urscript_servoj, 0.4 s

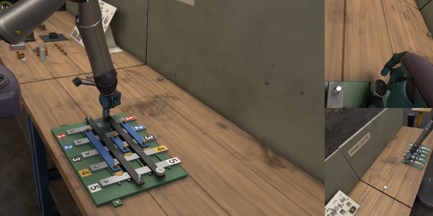R joints 32 56 28 114 71 14 -147, 467 55 37, 0 0 -100, 50 86 0, 38, tips 14 11 114, 14 83 115, 6 43 74, -10 40 66, -21 39 59. Torso joints 769. Base. Camera -12 -1109 702, 48 75 -45, 86 -51 5
servoj([0.5627, 0.9825, 0.4844, 1.9810, 1.2425, 0.2450, -2.5689])
rq_move(155)
set_thumb([0.014, 0.011, 0.114])
set_index([0.014, 0.083, 0.115])
set_middle([0.006, 0.043, 0.074])
set_ring([-0.010, 0.040, 0.066])
set_little([-0.021, 0.039, 0.059])
set_torso([0.769])
set_base([0.000, 0.000, 0.0000])

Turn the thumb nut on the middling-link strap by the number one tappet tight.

servoj([0.5878, 0.9618, 0.4306, 1.9882, 1.2073, 0.3071, -2.5699])
rq_move(154)
set_thumb([0.015, 0.010, 0.114])
set_middle([0.006, 0.043, 0.073])
set_base([0.000, 0.000, 0.0002])
